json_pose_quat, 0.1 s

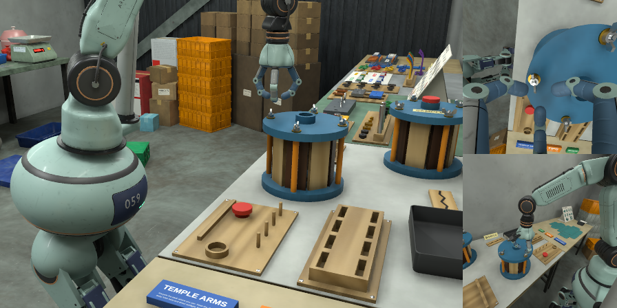R 334 284 231, 0 -1 -100, 95 -31 0, 36, tips 0 -26 133, 22 13 132, -22 13 133. Base. Camera 698 -905 516, -36 87 -33, 92 38 0
{"arm": {"position": [0.334, 0.284, 0.231], "rotation": [0.002, 0.808, 0.589, -0.002], "gripper": 0.036, "thumb": [0.000, -0.026, 0.133], "index": [0.022, 0.013, 0.132], "middle": [-0.022, 0.013, 0.133]}, "base": [0.000, 0.000, 0.000]}

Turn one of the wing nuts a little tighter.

{"arm": {"position": [0.344, 0.295, 0.235], "rotation": [0.001, 0.678, 0.735, -0.006], "gripper": 0.035, "thumb": [0.000, -0.026, 0.132], "index": [0.022, 0.012, 0.133], "middle": [-0.022, 0.014, 0.133]}}
